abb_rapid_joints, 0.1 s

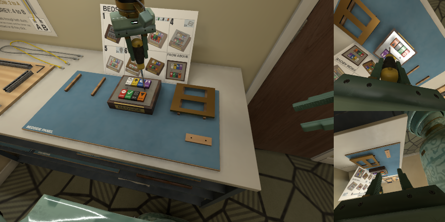R joints 49 69 -22 120 -93 101 104, 398 -236 220, 0 71 -71, -100 -1 -1, 44. L joints 129 29 -119 81 146 -97 103, 562 193 214, 2 0 -100, -50 86 -1, 33. Torso joints 294. Base. Head 12 52. Camera 157 15 473, 60 13 -79, 21 -98 0
T_ROB_R: MoveAbsJ [49.4,68.6,-22.0,119.6,-93.1,100.9,103.9], vmax, fine, tool0;
T_ROB_R: g_MoveTo 43.5;
T_ROB_L: MoveAbsJ [128.5,29.0,-119.2,81.1,146.2,-97.0,103.2], vmax, fine, tool0;
T_ROB_L: g_MoveTo 32.6;
Set_torso [294.4];
Set_base [0.0,0.0,0.0];
Set_head [11.9,52.0];

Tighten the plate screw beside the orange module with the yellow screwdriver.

T_ROB_R: MoveAbsJ [49.2,68.7,-21.9,119.7,-93.1,100.7,103.8], vmax, fine, tool0;
T_ROB_L: MoveAbsJ [128.8,28.4,-120.1,80.9,146.7,-96.8,130.1], vmax, fine, tool0;
T_ROB_L: g_MoveTo 20.0;
Set_torso [295.7];
Set_base [0.0,-0.1,0.0];
